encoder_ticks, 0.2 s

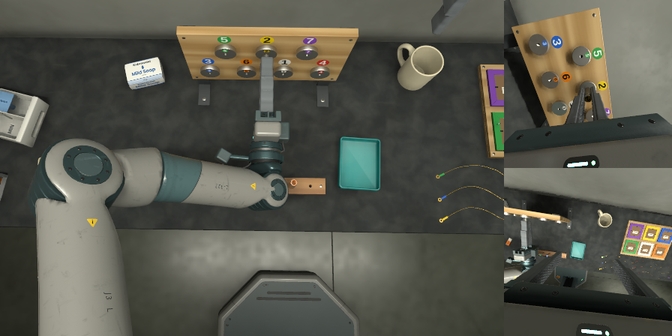R joints 90 25 -64 76 84 -116 50, 700 -182 457, 0 0 -100, 0 -100 0, 128. L joints 76 22 -128 99 -25 -91 -144, 749 120 218, 100 0 0, 0 -4 100, 15. Torso joints 895. Camera 395 143 928, 20 1 -98, 2 -100 0
3077,2333,1321,2916,2998,734,2614,128,2909,2300,596,3179,1761,1017,411,15,895

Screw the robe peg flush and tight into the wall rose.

3077,2333,1321,2916,2998,733,2614,128,2950,2265,526,3176,1808,988,219,0,894
